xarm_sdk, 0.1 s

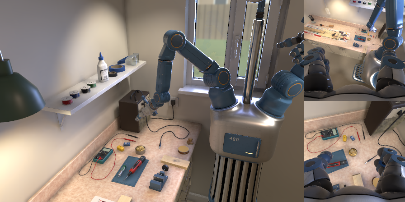R 154 -571 327, -28 -61 -74, -93 36 6, 93, tips 0 -59 116, 15 57 118, -15 57 118. L 283 110 788, 19 -82 -55, -96 -28 9, 115, tips 0 72 116, 15 -71 117, -15 -71 117. Camera 1314 -53 1001, -84 -34 -42, -36 93 -3
right.set_servo_cartesian([153.8, -570.7, 326.9, 175.7, -42.4, -108.4])
right.set_gripper_position(692)
right.move_thumb(0.0, -58.7, 116.0)
right.move_index(15.4, 57.0, 117.5)
right.move_middle(-14.8, 57.3, 117.7)
left.set_servo_cartesian([283.3, 110.2, 788.4, 171.0, -56.4, -66.4])
left.set_gripper_position(850)
left.move_thumb(0.0, 72.0, 115.6)
left.move_index(15.2, -70.7, 117.3)
left.move_middle(-15.2, -70.7, 117.3)

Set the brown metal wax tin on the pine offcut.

right.set_servo_cartesian([137.1, -544.3, 285.7, 175.0, -41.0, -108.9])
right.set_gripper_position(695)
right.move_thumb(0.0, -58.9, 115.9)
right.move_index(15.4, 57.3, 117.5)
right.move_middle(-14.8, 57.6, 117.6)
left.set_servo_cartesian([283.2, 110.0, 788.4, 171.0, -56.4, -66.4])
